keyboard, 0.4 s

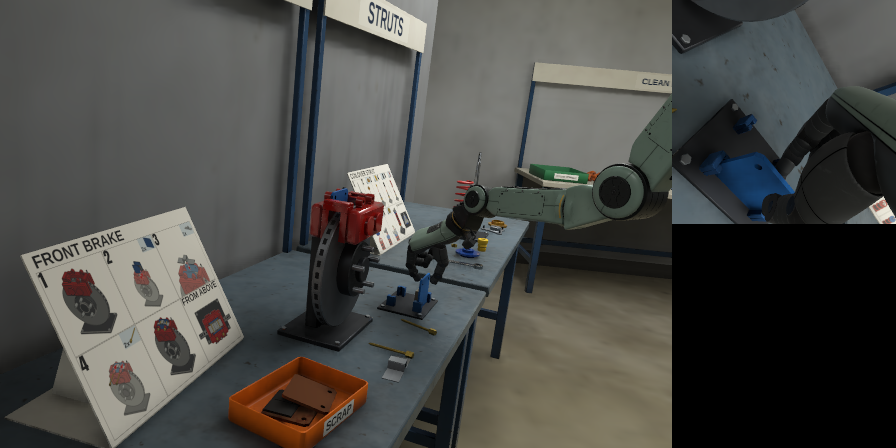R 270 433 1384, 14 94 32, -93 1 36, 10, tips 19 35 148, 21 78 150, 8 52 89, -13 49 80. Base. Camera 1241, 2 22 97, 100 -9 0

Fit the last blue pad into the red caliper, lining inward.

> f1 x5 thumb 0 4 0 index 0 -5 0
